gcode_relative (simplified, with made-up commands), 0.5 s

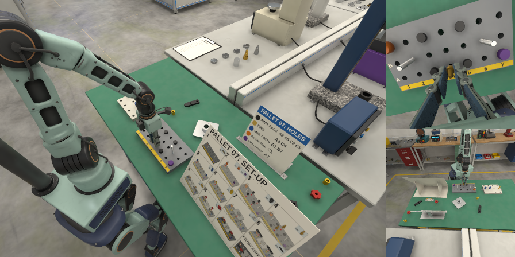R 292 -90 922, 0 0 -100, -41 -91 0, 17. Base. Camera -94 -503 1655, 56 31 -77, 47 -88 -2

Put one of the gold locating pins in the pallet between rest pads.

G91 G1 X-0.4 Y0.6 Z-12.9 A0.0 B0.0 C0.0 S0.0
